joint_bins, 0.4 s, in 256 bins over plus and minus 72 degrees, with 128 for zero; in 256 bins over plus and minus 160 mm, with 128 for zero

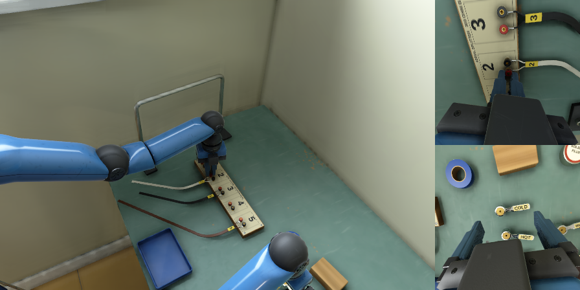R joints 8 23 102 0 -108 -2, 597 -288 94, 29 -4 -96, -10 -100 1, 94. L joints -6 49 47 0 -96 -112, 697 155 37, 0 -1 -100, -88 47 -1, 11. Torso joints 609. Camera 210 -399 888, 49 52 -70, 76 -64 5

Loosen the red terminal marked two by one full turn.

128 128 128 128 128 128 255 128 123 137 128 124 219 0 128
